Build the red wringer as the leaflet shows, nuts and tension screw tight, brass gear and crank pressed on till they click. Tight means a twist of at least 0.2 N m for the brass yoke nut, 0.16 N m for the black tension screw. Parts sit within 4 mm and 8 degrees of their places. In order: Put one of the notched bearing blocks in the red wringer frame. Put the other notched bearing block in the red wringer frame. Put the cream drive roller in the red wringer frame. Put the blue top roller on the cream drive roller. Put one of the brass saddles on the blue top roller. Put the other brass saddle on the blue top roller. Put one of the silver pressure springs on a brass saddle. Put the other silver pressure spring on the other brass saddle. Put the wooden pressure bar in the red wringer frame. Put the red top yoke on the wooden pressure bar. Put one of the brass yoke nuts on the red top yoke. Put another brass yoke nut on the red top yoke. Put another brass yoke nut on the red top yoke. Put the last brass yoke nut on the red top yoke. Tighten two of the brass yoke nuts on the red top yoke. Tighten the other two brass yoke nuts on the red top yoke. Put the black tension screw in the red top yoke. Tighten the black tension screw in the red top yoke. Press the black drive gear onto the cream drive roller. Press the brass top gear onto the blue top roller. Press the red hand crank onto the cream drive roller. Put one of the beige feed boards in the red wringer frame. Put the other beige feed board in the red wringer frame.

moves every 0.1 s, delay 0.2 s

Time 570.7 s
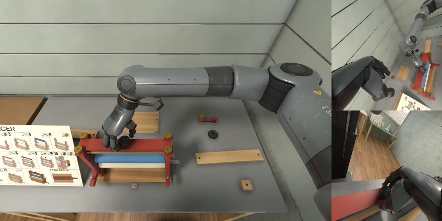C551 R466618315500600499432500427034t516521623i526572625m506572625r487540566e564557313 L413540312500600500443500418037t517480624i526426625m506426625r487460567e386521210 E500550

Rt501506499i500495499m500495499r500500499
Rt501515496i499491498m500492498r500500498
Rt503526493i499487497m500489496
Rr500500497
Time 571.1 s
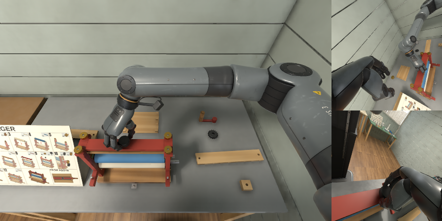C551 R466618315500600499432499427033t517521623i526571625m506570624r487540566e564557313 L413540312500600500443500418037t517480624i526426625m506426625r487460567e386522210 E500550

Rt503525493i499487497m500489497r500500497
R500500499500507500500
R500500499501517500500r500500497
R500500500501527500500r500500497
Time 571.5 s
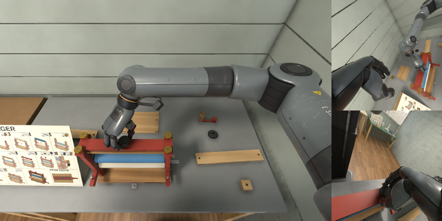C551 R466618315500600499431500428030t517523623i526570624m506569624r487540562e564557313 L413540312500600500443500418037t517480624i526426625m506426625r487460567e386521210 E500550

R500500500500536500500t502523493i499488497e523481497
R500500500500540500500t502522494i499489498m500491497r500501498e522481496
R500500499500540500500t502521495r500501498e519497495
R499500498500539501500t502520495
